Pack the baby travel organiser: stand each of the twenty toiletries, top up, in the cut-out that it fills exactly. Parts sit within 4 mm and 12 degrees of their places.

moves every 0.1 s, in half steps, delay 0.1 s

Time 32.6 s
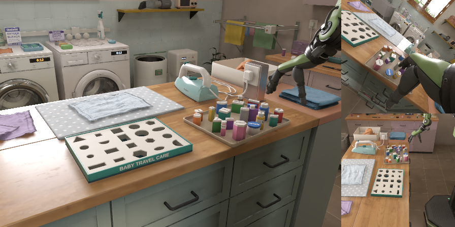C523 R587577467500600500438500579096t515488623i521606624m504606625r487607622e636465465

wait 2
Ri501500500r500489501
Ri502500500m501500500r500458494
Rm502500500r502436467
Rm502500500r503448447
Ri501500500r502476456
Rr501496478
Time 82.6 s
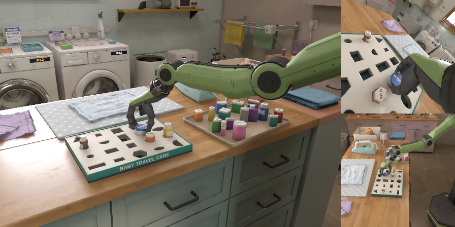C523 R476608470501600500414501552038t515520624i524573625m506573625r490543556e560551423

R500506500
hold
hold
hold
Rt500506499i499497499m500497499
R500500500t500501500i500500501m500499500
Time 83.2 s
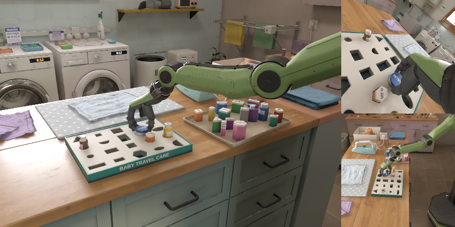C523 R476609470501600500414501552038t515520624i524573625m506573625r490543556e560551423

Rt500499500i500502500m500502500
R500496500t500497500i500503500m500503500
R500488500t500496500i500504500m500504500
R501476502t500496500i500504500m500504500
R509456508500504500500t500498500i500503500r500499503
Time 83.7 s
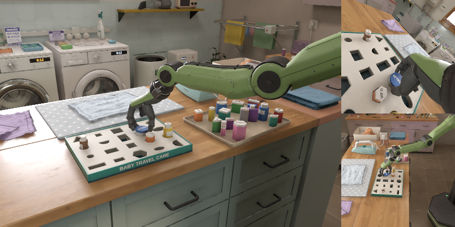C523 R476608470501600500414501552044t515517624i524576626m506576625r490543556e560551423

R522444521499510498500t500506500i499494500m500495500r500497510
R547452547497520500500t500506500i499494500m500495500r500498510
R569472568497528500500m500495500
R583490577496534498500m500499500r500500502
R588496576497536500500t501506499i500496499m500497499r500500499
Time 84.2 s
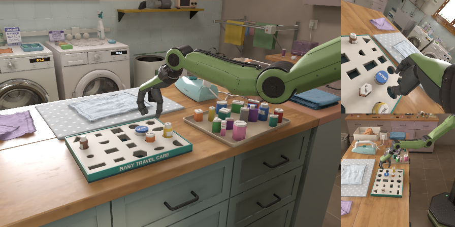C523 R485598479501600498422502562038t515520624i524573626m506573625r490540566e566555427

R590500572499534498500t500501500i500498500m500499500r501500500
R591500571500534500500t500504499i500496499m500497499r500500499
R594498568503534500500t500499500i500501500m500500501r500500501
R596502564503534500500
R591502558503532500500t500498501
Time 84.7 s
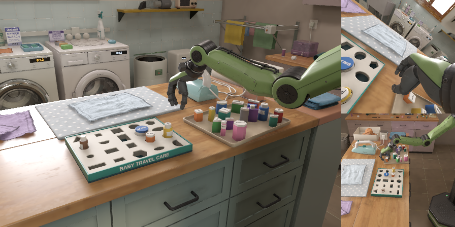C523 R508597498500600497445502584031t515524624i523569625m506571625r490540565e580561435

R581504548503528500500
R556510532503518500500
R531514517503510500500
R511512507
R502506503
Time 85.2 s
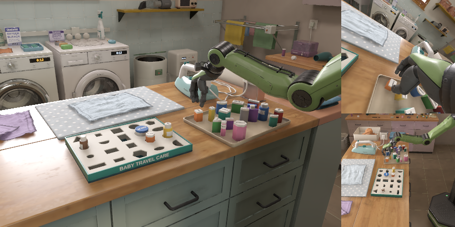C523 R526599509498600499464500593034t515522625i524571625m506571626r490540566e592564440

R500502500
hold
hold
R500500500
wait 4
R502500499
hold
R500500500
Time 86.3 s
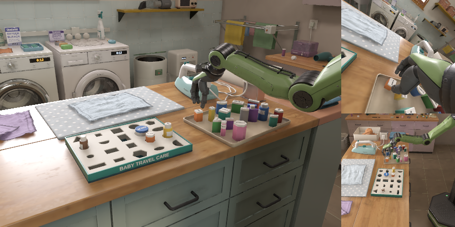C523 R526600509498600500464500593034t515522625i524571625m506571626r490540566e592565440

hold
R500504500
R499514498
R499524498497500500500
R499530498
R500528500
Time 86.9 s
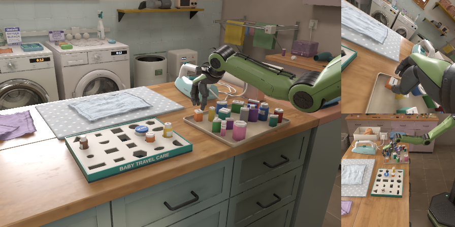C523 R526603509499600499464500593034t515522625i524571625m506571626r490540566e592565439

R500522500
R500512500t500506500i500496501m500494500
R500506500
R500504500t500506500i500495500m500494499
R500504500t500505500i500493500m500494500
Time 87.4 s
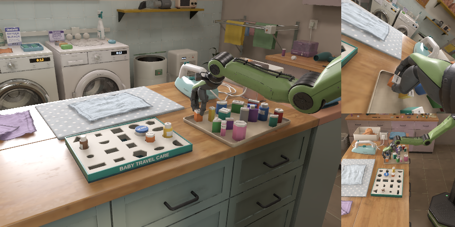C523 R526608509498600498464501593027t515526625i524568626m506567626r490540566e592565439

Rt500500499i500493500m500494500
Rt500501500i500498500m500499500
R502502499500500500500t500506498i500498498m500498498r500500499
Rt501513497i499498498m500498498r500500497
Rt501514496i499495498m500495497
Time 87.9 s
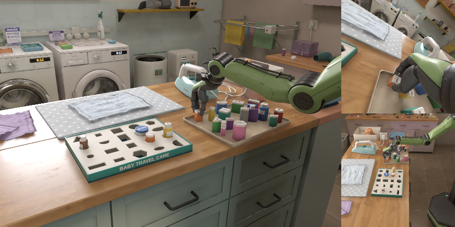C523 R526608509498600499464501593022t515527625i524564626m506564626r490540566e592566439

R500494500r500500497
R500484500r500500497
R498466501500502500500t501511497
R498448501r500500497
R508432501502504499500
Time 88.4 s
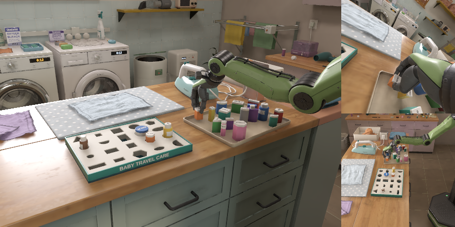C523 R526605509498600499465501594021t515529624i524565625m507565625r490540561e592565439

R525424503502510499500r500501497
R541438506499518498500
R553468509499522498500
R552492508499522498500r500501498
R539500505499516498500
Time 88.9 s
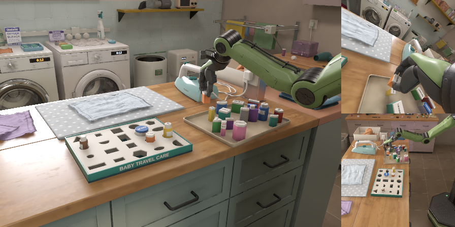C523 R534590510499600499476501597021t515529624i524565625m507564625r490541558e596563443

R521500501500510500500
R508500501r500501499
R503500500
hold
hold
B500500503
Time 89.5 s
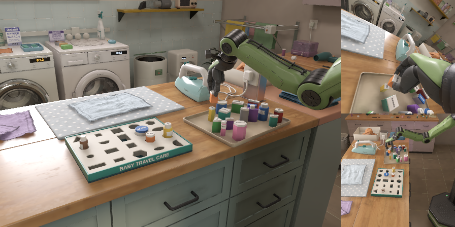C523 R539590511499600499484501599021t515529624i524565625m507564625r490543556e600564444

B500500513
B500500527
R496500498 B500500542
B499500554
R496500498 B499500563
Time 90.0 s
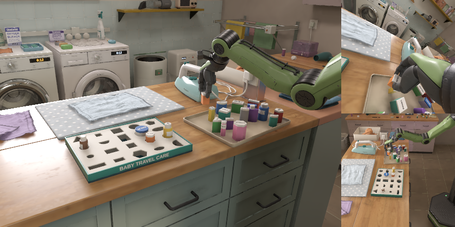C523 R524590504499600498475501597021t515529624i524565625m507564625r490543556e588564441

B499500570
B500500575
R499500498 B500500577
B500500576
R499500498500500500500 B499500571
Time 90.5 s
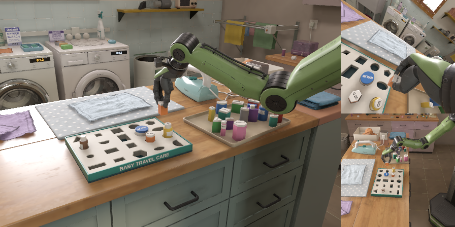C523 R485590474499600498450501587021t515529624i524565625m507564625r490543556e563564430

B499500565
R502498500 B500500556
B500500544
R500500502 B500500530
B500500517
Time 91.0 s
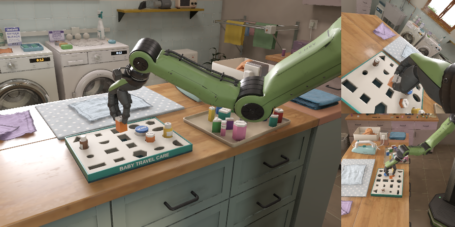C523 R462590445500600498434501575021t515529624i524565625m507564625r490543556e549564420

R502498504
R502500502
hold
hold
hold
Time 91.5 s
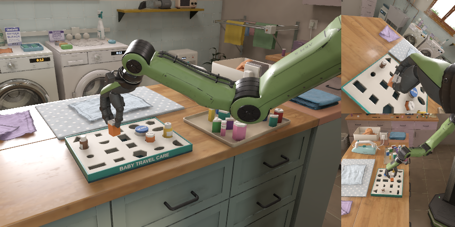C523 R459590442500600498432501574021t515529624i524565625m507564625r490543556e546564418

R509500507500504500500
R521500516500510500500
R541502529502518502500
R551508536502524504500
R545532530500520502500
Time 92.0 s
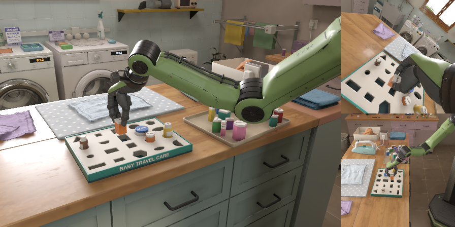C523 R465590446499600499439500580021t515529624i524565625m507564625r490543556e550565421

R530556520498514502500
R515554509
R504536504
R500518500
R500508498
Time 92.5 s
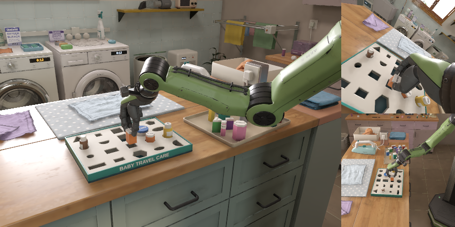C523 R470601450497600499446500584021t515529624i524565625m507564625r490543556e558569424

R500502498
R500500498500500500500
R500500500
hold
R500500500
R500504500
R500508498500498500500
R502510498
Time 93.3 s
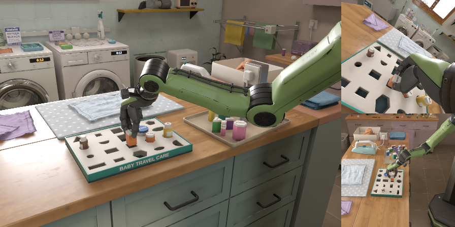C523 R470602449497600498446500584021t515529624i524565625m507564625r490543556e558569424

R502510500
R500508500
R500508500
R500508498
R500510498
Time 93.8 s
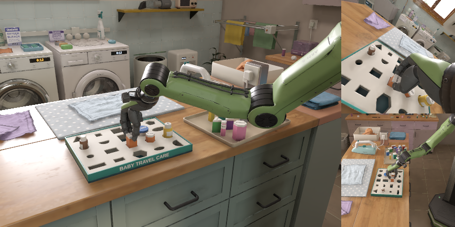C523 R470605449497600498446500584021t515529624i524565625m507564625r490543556e558570423

R500510500500500500500
R500510500
R500508500500500500500
R500508500
hold
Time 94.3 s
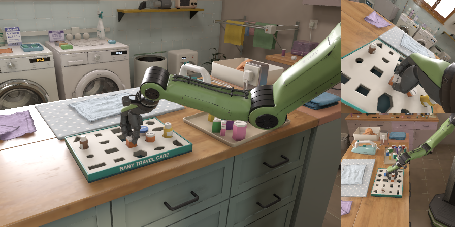C523 R470607449497600498445500584021t515529624i524565625m507564625r490543556e559570423

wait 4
R500500498500500500500
hold
hold
Rt501505499i500497499m500497499
R500498498t500499500i500499500m500499500
R500496498t500498500i500502500m500501500
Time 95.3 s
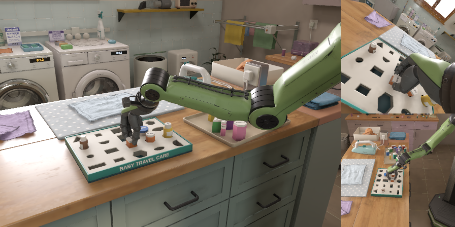C523 R470608449497600498445500584021t515529624i524565625m507565625r490543556e559570423

R500494498t500497500i500503500m500503500
R500488500t500497500i500504500m500504500
R500478500502500500500
R506458501502506500500i500502500m500503500r500498504
R516444505502512502500t500496500i500504500m500504500r500499505
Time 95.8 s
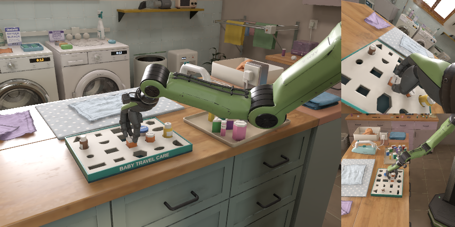C523 R471603449497600498446500584030t515524624i524569625m507569625r490542556e558570424

R533452507501522506500t500494500i500506500m500506500r500499505
R549474510499532510500r500499506
R557490511497536512500r500499505
R559496511497538512500r500499504
R559500509497536514500
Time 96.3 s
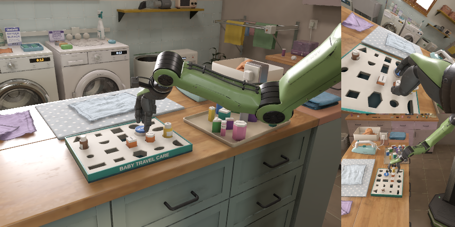C523 R481596452489599499468497595041t515519624i524575625m507575625r490540565e565570429

R561502509499536514500
R563502507499536514500
R561500505499534516500
R556500501501532516500
R550500500501528514500
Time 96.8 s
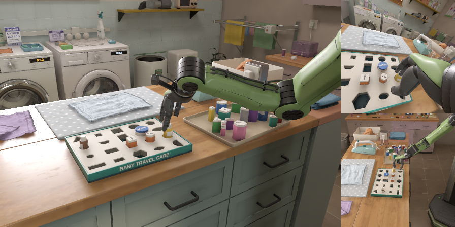C523 R498596454473596505503496600041t515519624i524575625m507575625r490540566e581569437

R536500501501520510500
R524500500501514506500
R512500499
hold
hold
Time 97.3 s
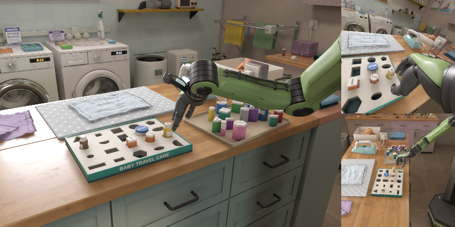C523 R503596454469595509514496599041t515519624i524575625m507575625r490540566e586568439

hold
B501500497
B504500487
B509500472
R500502502 B515499456
B519499443
B522499434
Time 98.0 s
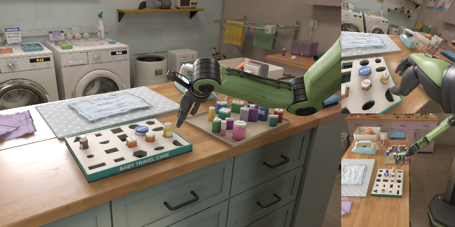C523 R510596464470595512524495597041t515519624i524575625m507575625r490540566e592568442

R500500500 B523498429
B525498425
B525498426
B524498430
B521499436
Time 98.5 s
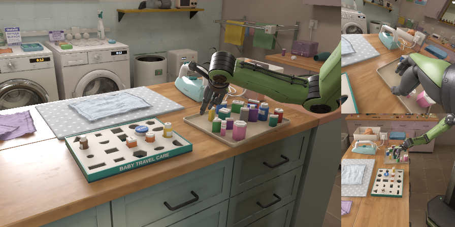C523 R531596486474595518546496589041t515519624i524575625m507575625r490540566e604568445

B518499446
B514499457
B509499471
B504500487
R499498498
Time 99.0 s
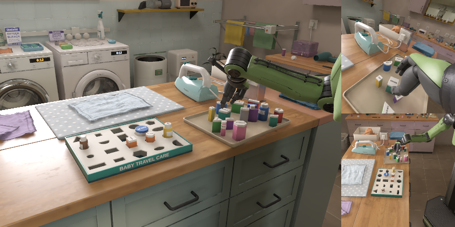C523 R551596500478595523561496579042t515519624i524575625m507575625r490540566e615568446

hold
hold
hold
R499512503
R499522503498500501500
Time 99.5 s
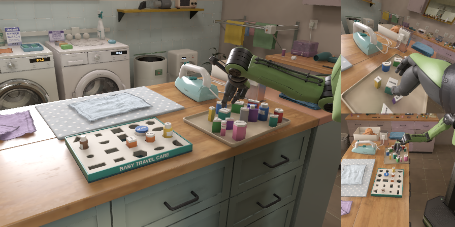C523 R551596500478595523562496579042t515519624i524575625m507575625r490540566e615569446

R495532503497498502500
R493536505497498502500
R493530505497498502500
R495520503t500504500i500495500m499496500
R497510502t500505500m499495500
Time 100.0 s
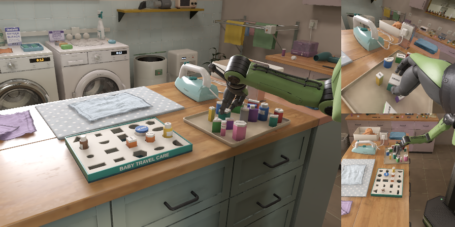C523 R550603501476595520561499579042t515519624i524575625m507575625r490540566e614570444

R498504501501500502500i500495500
R500502500t500504500i500495500m500495500
R500502500500500500500t500503500i500495500m500495500
Rt500498500i500497500
Rt500503499m500500499
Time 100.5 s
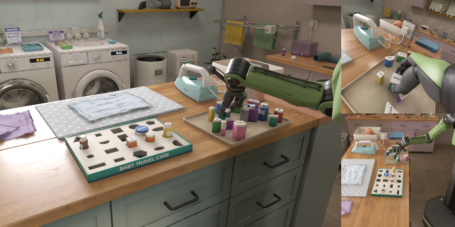C523 R550605502475595520561500580031t515523624i524569626m506569625r490540566e614571444

Rt500508499i499497499m500499499r500500498
Rt501513498i499495499m500497499r500500497
R500498500m500496499
R500488500i499493498m500494498r500500497
R500472500502502499500t501511498r500500497
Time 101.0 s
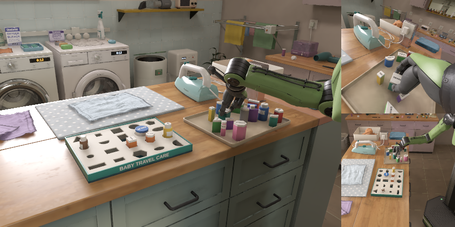C523 R549605502475595519561500580029t515525624i524569626m506569625r490540563e614571444

R499448498505502497500
R494430499504500495500r500500497
R467428501498492494500
R436438503492482496500
R413464502488472496500t501512497m500495499r500501498
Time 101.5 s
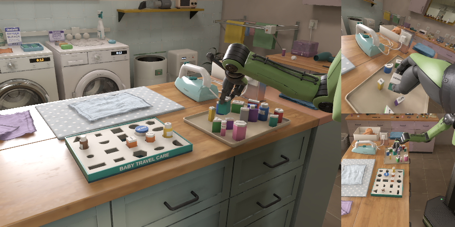C523 R547591502478595521560496580029t515524624i523568625m506568625r490540559e610569448

R405486500486466497500
R403498494486464500500
R402498488488464501500r500501499
R399498485491464504500
R398500483493464505500
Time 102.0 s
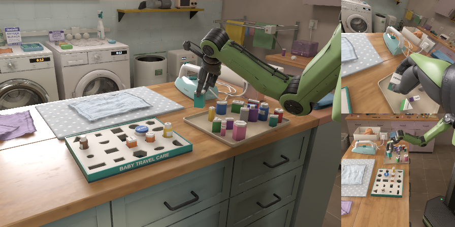C523 R523587500476597502534506594029t515524624i524568625m506568625r490541557e587570446

R399500477495462503500r500501499
R400500475496462505500
R399500470499462506500
R398500466500462507500
R401500462502462506500
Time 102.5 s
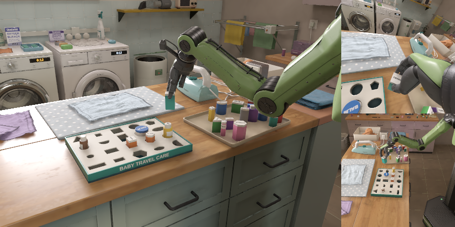C523 R494587493475596488496511599029t515524624i524568625m506568625r490543556e564569439

R402500461503464505500
R403500458505464507500
R403500455507464507500
R405506451508464509500
R411514449510466508500
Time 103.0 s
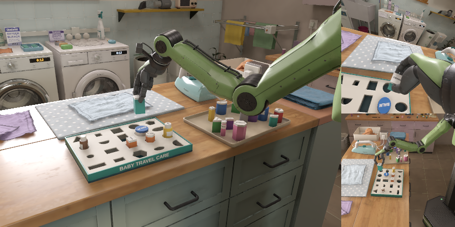C523 R470587483475595483466508594029t515524624i524568625m506568625r490543556e552565433

R432534457509472506500
R456550472506482505500
R480550485502492503500
R494536495
R500518500
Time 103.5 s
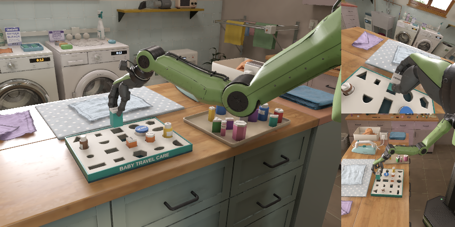C523 R455596474474595483446500584029t515524624i524568625m506568625r490543556e545564427

R501510502
hold
hold
hold
R502500499
R503502501499500498500
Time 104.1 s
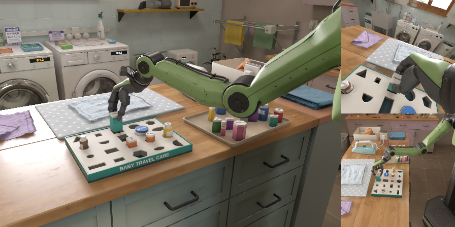C523 R455599475474595483446500584029t515524624i524568625m506568625r490543556e545564426

R503504501
R501506502499500498500
R500510500
R500510500
R499510498
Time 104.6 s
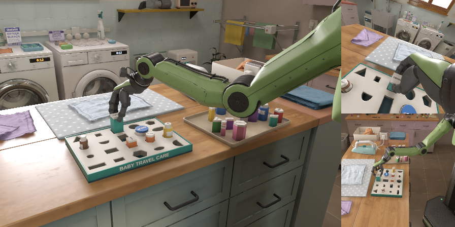C523 R455600475475595483447501585029t515524624i524568625m506568625r490543556e545564427

R499510498
R500508500
R500510500
R500510500
R500510500
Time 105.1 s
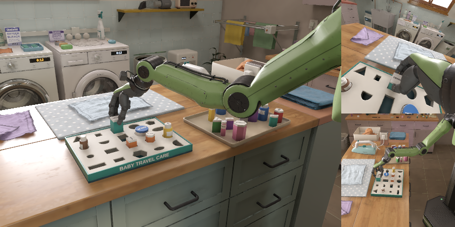C523 R455603475475595483447501584029t515524624i524568625m506568625r490543556e545565426

R500508500
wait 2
Rt501509498i500496499m499496498
R500500500t500503500i500499500m500499500
R500498500t500499500i500501500m500501500
R500494500t500498500i500502500m500502500
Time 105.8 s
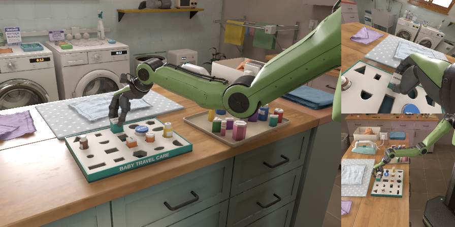C523 R455604475475595483446501584030t515524624i524569626m506569625r490543556e545565426

R500488500t500497500i500503500m500503500
R504476502500502500500t500496500i500504500m500504500
R517460510499506498500
R534452520495512496500t500501500i500501500m500501500r500498504
R561462536493522493500t500502500r500497506
